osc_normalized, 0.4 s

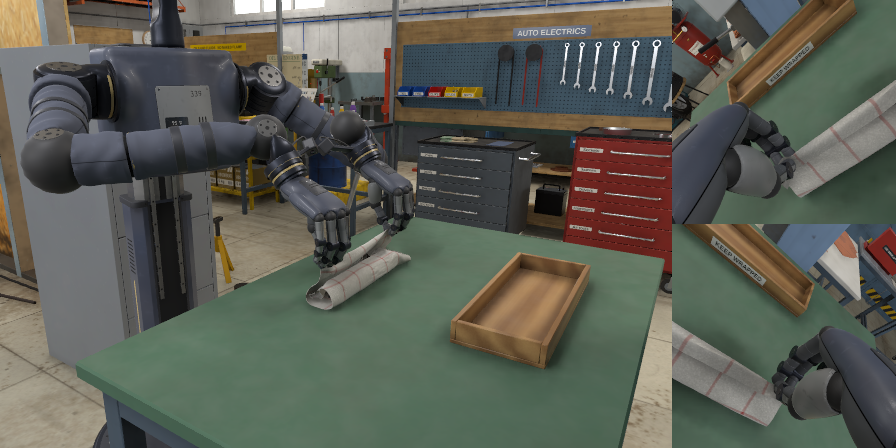R 598 20 938, 5 2 -100, 95 31 5, 0, tips 15 47 121, 21 56 125, 4 56 124, -13 52 122, -27 54 110. L 526 230 931, 5 1 -100, -97 -23 -5, 0, tips 15 -44 122, 20 -57 125, 4 -56 124, -12 -53 121, -28 -55 109. Base. Camera 1229 -480 1227, -74 61 -28, 63 77 0

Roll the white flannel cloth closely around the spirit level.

[0.201, 0.070, -0.201, 0.000, 0.000, 0.000, 1.00, 0.000, 0.000, 0.000, 0.000, 0.000, 0.000, 0.000, 0.000, 0.000, 0.000, 0.000, 0.000, 0.000, 0.000, 0.000, 0.176, 0.060, -0.140, 0.000, 0.000, 0.000, 1.00, 0.000, 0.000, 0.000, 0.000, 0.000, 0.000, 0.000, 0.000, 0.000, 0.000, 0.000, 0.000, 0.000, 0.000, 0.000, 0.000, 0.000, 0.000]
